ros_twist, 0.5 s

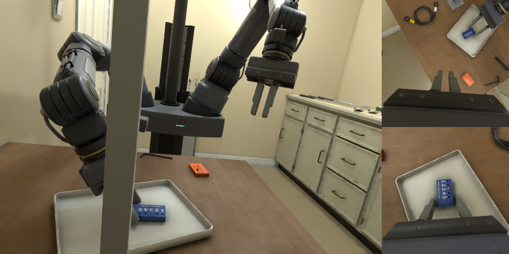R 669 -4 21, -8 50 -86, 99 13 -1, 50. L 521 242 214, 32 -19 -93, -45 -89 3, 15. Camera 1097 69 297, -97 3 -24, 0 99 13

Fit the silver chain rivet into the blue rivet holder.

right_twist: {linear: {x: 0.000, y: -0.004, z: 0.016}, angular: {x: 0.00, y: 0.00, z: 0.00}}
right_gripper: {position: 0.060}
left_twist: {linear: {x: 0.000, y: 0.000, z: 0.000}, angular: {x: 0.00, y: 0.00, z: 0.00}}
left_gripper: {position: 0.015}
